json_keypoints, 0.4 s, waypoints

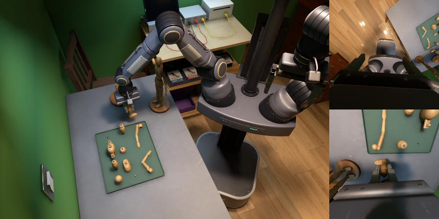R 274 -543 111, 1 0 -100, 69 -72 0, 20. L 371 71 547, 0 0 -100, 0 -100 0, 110. Base. Camera 971 -83 1088, -60 -23 -77, -35 94 -1
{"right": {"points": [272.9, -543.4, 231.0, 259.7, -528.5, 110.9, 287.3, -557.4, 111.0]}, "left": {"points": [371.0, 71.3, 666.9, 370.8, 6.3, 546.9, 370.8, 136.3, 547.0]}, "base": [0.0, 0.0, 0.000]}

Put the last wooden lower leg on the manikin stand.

{"right": {"points": [184.7, -625.6, 236.0, 177.6, -618.7, 116.0, 192.0, -632.6, 116.1]}, "left": {"points": [370.9, 71.3, 667.0, 370.8, 6.3, 547.0, 370.8, 136.3, 547.0]}, "base": [-0.2, 0.0, 0.000]}
